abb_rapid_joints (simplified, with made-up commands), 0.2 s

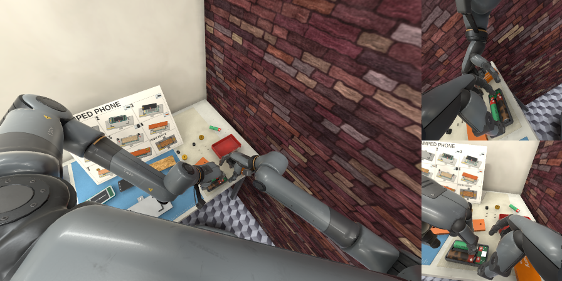R joints 12 43 -54 119 39 -45 37, 398 2 875, -31 38 -87, 84 54 -6, 44, tips 17 5 124, 27 87 125, 6 44 75, -13 40 67. L joints 57 62 -116 132 -12 -49 90, 336 56 882, 1 2 -100, -77 64 0, 41, tips 17 -7 124, 27 -86 125, 6 -44 75, -13 -40 67. Torso joints 764. Base. Head 12 56. Camera 120 15 1506, 55 12 -83, 21 -98 0
T_ROB_R: MoveAbsJ [11.7,43.4,-54.4,118.6,39.3,-44.8,37.3], v10, fine, tool0;
T_ROB_R: g_MoveTo 44.0;
T_ROB_R: Set_thumb [17.2,4.9,123.9];
T_ROB_R: Set_index [27.2,87.1,125.3];
T_ROB_R: Set_middle [5.6,43.7,74.9];
T_ROB_R: Set_ring [-13.1,40.3,66.9];
T_ROB_L: MoveAbsJ [57.1,62.1,-115.9,132.1,-11.7,-49.2,90.3], v10, fine, tool0;
T_ROB_L: g_MoveTo 41.4;
T_ROB_L: Set_thumb [16.8,-7.1,123.9];
T_ROB_L: Set_index [27.1,-86.1,124.8];
T_ROB_L: Set_middle [5.6,-43.9,74.6];
T_ROB_L: Set_ring [-13.1,-40.4,66.8];
Set_torso [763.7];
Set_base [0.0,0.0,0.0];
Set_head [12.1,55.9];

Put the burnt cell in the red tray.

T_ROB_R: MoveAbsJ [13.8,44.2,-55.4,118.0,43.8,-44.3,33.6], v50, fine, tool0;
T_ROB_R: g_MoveTo 44.2;
T_ROB_R: Set_thumb [17.0,4.7,123.9];
T_ROB_R: Set_index [27.3,87.8,125.2];
T_ROB_R: Set_middle [5.6,43.8,75.0];
T_ROB_R: Set_ring [-13.3,40.3,67.0];
T_ROB_L: MoveAbsJ [57.3,60.9,-115.3,131.2,-10.8,-49.5,90.2], v40, fine, tool0;
T_ROB_L: g_MoveTo 41.3;
T_ROB_L: Set_thumb [17.0,-7.1,123.9];
T_ROB_L: Set_index [27.5,-86.0,125.6];
T_ROB_L: Set_middle [5.6,-43.9,74.7];
T_ROB_L: Set_ring [-13.1,-40.4,66.9];
Set_head [12.0,55.9];
